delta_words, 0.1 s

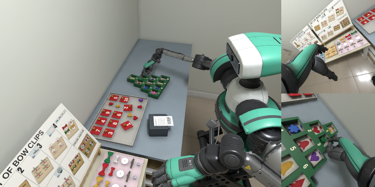R 70 887 1302, 13 99 0, -99 13 4, 0, tips 32 78 95, 28 110 122, 5 40 64, -10 37 59, -22 38 55. L 103 567 267, 1 100 0, 100 -1 -9, 96, tips 15 12 123, 21 -106 124, 4 -106 125, -13 -107 122, -28 -104 102. Base. Camera 928, 0 64 77, 100 0 0

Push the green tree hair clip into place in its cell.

R up 15t500500500m500500500r500500500l500500500 L right 0 B500500500
